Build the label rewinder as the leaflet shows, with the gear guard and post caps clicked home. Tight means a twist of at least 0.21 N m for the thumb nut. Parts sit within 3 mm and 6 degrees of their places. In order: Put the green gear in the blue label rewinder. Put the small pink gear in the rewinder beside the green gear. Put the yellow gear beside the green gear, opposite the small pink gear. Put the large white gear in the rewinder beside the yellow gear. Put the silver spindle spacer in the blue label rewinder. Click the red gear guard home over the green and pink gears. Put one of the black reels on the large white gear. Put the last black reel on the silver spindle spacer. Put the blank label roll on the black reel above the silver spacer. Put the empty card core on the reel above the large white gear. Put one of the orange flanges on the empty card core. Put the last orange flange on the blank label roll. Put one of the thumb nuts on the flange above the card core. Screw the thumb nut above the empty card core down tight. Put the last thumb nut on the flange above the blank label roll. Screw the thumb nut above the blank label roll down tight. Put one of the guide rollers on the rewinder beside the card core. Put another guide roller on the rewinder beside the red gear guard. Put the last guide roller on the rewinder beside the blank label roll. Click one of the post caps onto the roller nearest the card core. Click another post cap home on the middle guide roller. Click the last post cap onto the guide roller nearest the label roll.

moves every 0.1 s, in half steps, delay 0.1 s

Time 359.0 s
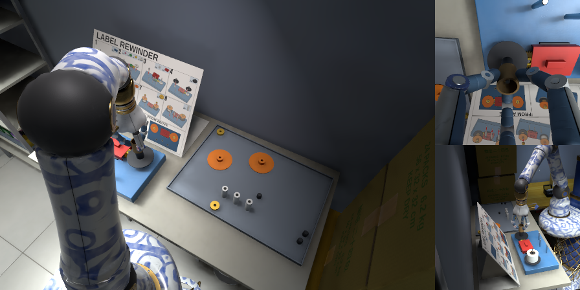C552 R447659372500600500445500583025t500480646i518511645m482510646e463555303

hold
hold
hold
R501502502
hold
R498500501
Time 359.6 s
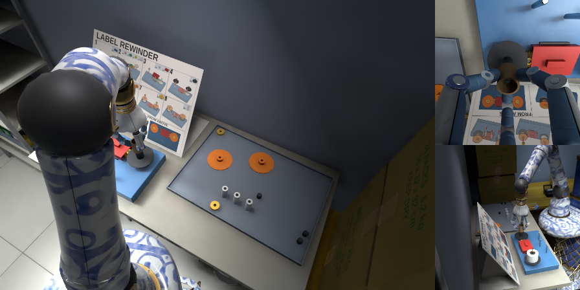C552 R447659372500600500445500583026t500480646i519511645m482510646e463555303

R497500499
R497502497
R498502496
R501500497
R504500498
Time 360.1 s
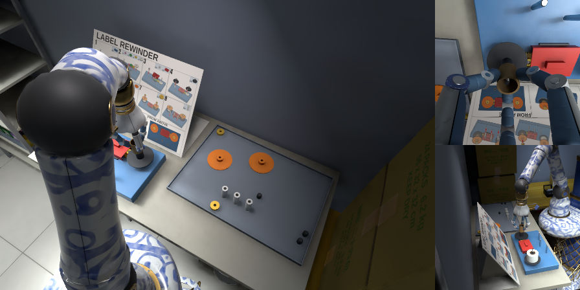C552 R447659371500600500445500583026t500480646i519511646m483510646e462555303

R504502498i485492493
R504502500
R503502503
R502502504
R497502503
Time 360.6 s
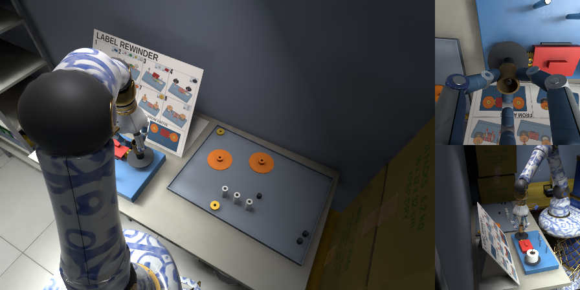C552 R447660372500600500445500583026t500480646i519511646m483510646e463555303

hold
R499502498
hold
hold
hold
R500504500
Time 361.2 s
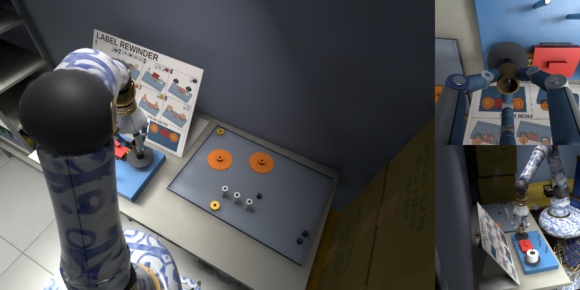C552 R447660372500600500445500583026t500480646i519511646m483510646e463556303

R500510500
R500518500
R500522500
R500524500
R500524500
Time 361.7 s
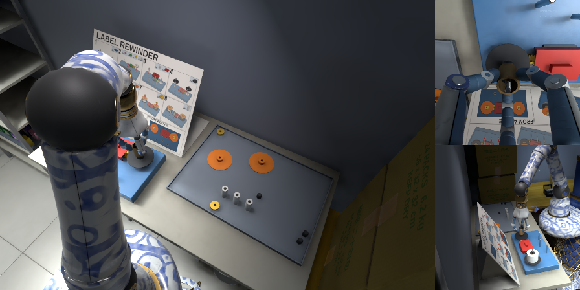C552 R447665372500600500445500583026t500480646i519511646m483510646e463557306

R500518500
R500512500
R500506500
hold
R500502500
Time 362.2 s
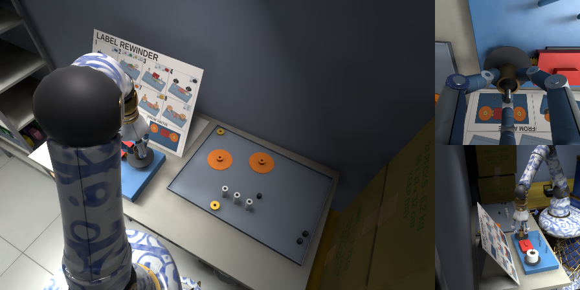C552 R447667372500600501445499583026t500479646i519511646m482510646e464557307

hold
Rt500509496i488494495m512492494
Rt500503499i496498499m504497499
Rt500499500i501500500m499500500
Rt500499500i501501500m499501500
Rt500499500i501501500m498501500
Rt500498500i502501500m498501500
Rt500497500i503502500m497502500
hold
Rt500498500i501501500m497502500
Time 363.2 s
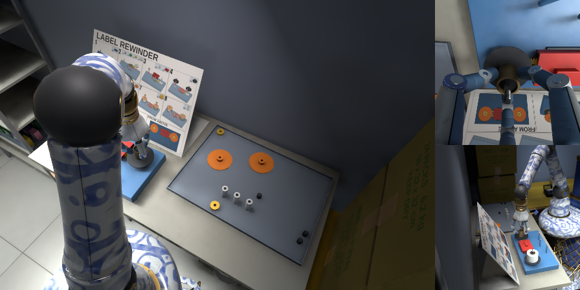C552 R447668372500600500445500583034t500475646i522513646m479512647e464557307

Rt500498500
R500498500
R500488500i501500500
R500474500
R502450499
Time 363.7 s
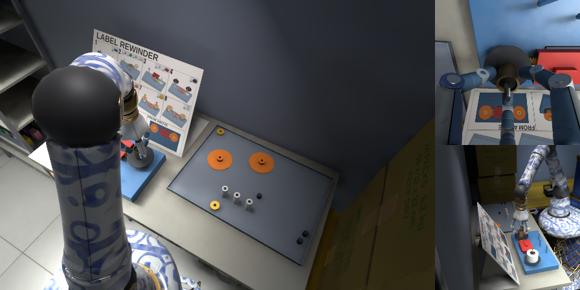C552 R447665372500600500445500583038t500473646i524514646m477514647e463557306

R509430500t500502500i498499500m502499500
R529426502m503498499
R555434506t500506498i492496497m508495496
R580450508t500499500i501500500m500499500
R596464510498498501500t500504499i495497499m505497499
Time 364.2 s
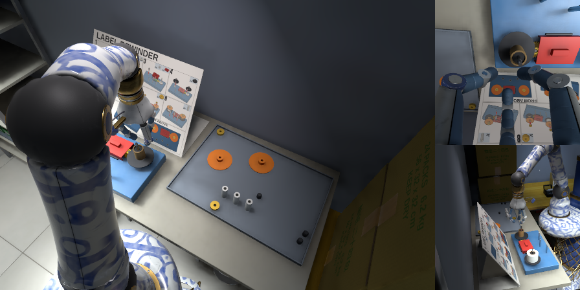C552 R458648373500600501445499583028t500477645i519511645m482511644e463554298

R603478511t500498501i502501502m497502502
R605490511499498498500t500503499i496498499m503498499
R605498511t500498501i502501501m497502501
R605506511
R603520511499498498500
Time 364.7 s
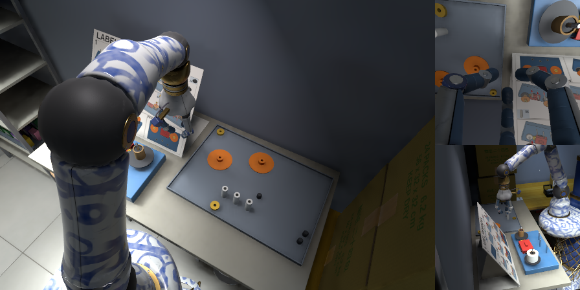C552 R485646376499600500443500582030t500476646i520511646m480511646e471556301

R598534509
R587552510
R576568508
R560582507502498499500
R541590504
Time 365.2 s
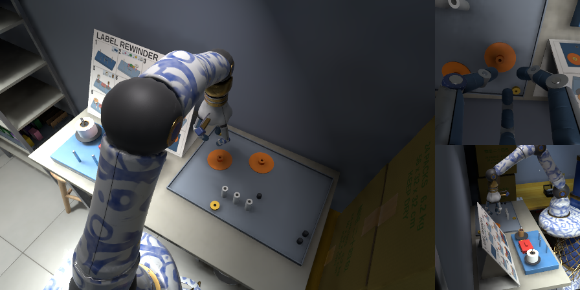C552 R507661378499600500442500582032t500476646i521512646m479512646e483563309

R523584503
R512570501
R503548501
R500530500e512510508
R498514501
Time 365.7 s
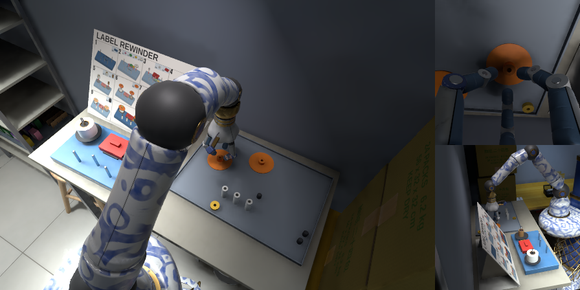C552 R510677379499600500442500581032t500476646i521512646m479512646e489568315

R499504498
hold
hold
hold
R496502500
R495506498
